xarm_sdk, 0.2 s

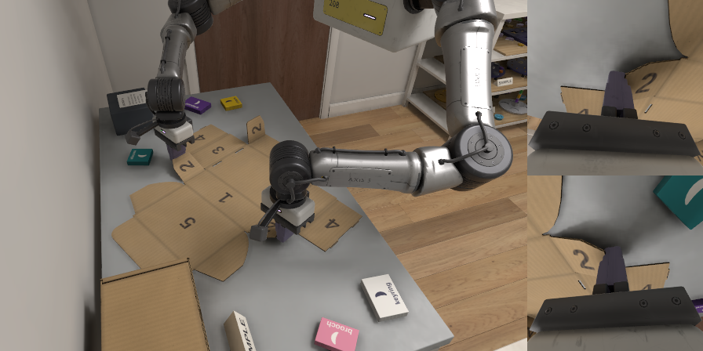R 593 -74 28, 0 -1 -100, 15 -99 1, 0. L 535 290 29, 0 1 -100, 15 -99 -1, 0. Base. Camera 884 670 633, -46 -60 -66, -80 60 1
right.set_servo_cartesian([592.9, -74.4, 28.0, 179.4, 0.1, 8.8])
right.set_gripper_position(0)
left.set_servo_cartesian([534.9, 290.5, 28.7, -179.5, 0.0, 8.8])
left.set_gripper_position(0)
base.move(0.0, 0.0, 0.0)

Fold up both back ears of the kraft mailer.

right.set_servo_cartesian([589.5, -58.0, 45.6, 180.5, 0.1, 8.8])
left.set_servo_cartesian([537.2, 274.3, 46.2, -180.6, 0.0, 8.8])
left.set_gripper_position(2)
base.move(-0.1, -0.1, 0.0)
